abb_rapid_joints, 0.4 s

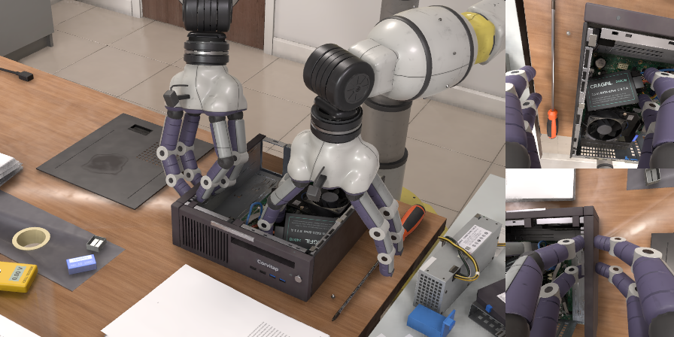R joints 85 -11 -85 28 80 -66 125, 1000 122 81, 30 21 -93, 11 -98 -19, 11, tips 29 -18 233, 29 18 233, -29 21 233, -29 -6 232. L joints 81 19 -74 38 -104 95 -59, 944 377 52, -7 0 -100, 23 -97 -1, 202, tips 29 115 234, 29 -115 234, -29 -116 235, -29 116 235. Torso joints 591. Camera 1924 924 930, -67 -50 -55, -61 79 2
T_ROB_R: MoveAbsJ [84.6,-11.2,-84.9,28.4,80.3,-66.5,125.3], vmax, fine, tool0;
T_ROB_R: g_MoveTo 10.6;
T_ROB_R: Set_thumb [29.4,-17.8,233.2];
T_ROB_R: Set_index [29.5,18.4,233.0];
T_ROB_R: Set_middle [-29.5,21.4,233.0];
T_ROB_R: Set_ring [-29.5,-5.9,231.8];
T_ROB_L: MoveAbsJ [80.8,18.9,-73.9,37.9,-104.3,95.0,-58.9], vmax, fine, tool0;
T_ROB_L: g_MoveTo 201.7;
T_ROB_L: Set_thumb [29.5,115.1,234.4];
T_ROB_L: Set_index [29.5,-115.2,234.4];
T_ROB_L: Set_middle [-29.5,-115.6,234.9];
T_ROB_L: Set_ring [-29.5,115.7,234.8];
Set_torso [590.5];

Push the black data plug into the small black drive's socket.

T_ROB_R: MoveAbsJ [84.4,-10.2,-84.6,29.9,80.4,-66.0,126.1], vmax, fine, tool0;
T_ROB_R: g_MoveTo 0.0;
T_ROB_R: Set_thumb [29.5,14.1,215.5];
T_ROB_R: Set_index [29.5,-20.9,213.0];
T_ROB_R: Set_middle [-29.5,-16.0,214.7];
T_ROB_R: Set_ring [-29.5,20.1,218.7];
T_ROB_L: MoveAbsJ [80.7,19.0,-74.0,38.3,-104.3,95.0,-58.8], vmax, fine, tool0;
T_ROB_L: g_MoveTo 201.3;
T_ROB_L: Set_thumb [29.4,114.0,234.8];
T_ROB_L: Set_index [29.5,-115.1,234.5];
T_ROB_L: Set_middle [-29.5,-115.7,235.2];
T_ROB_L: Set_ring [-29.5,114.8,234.9];
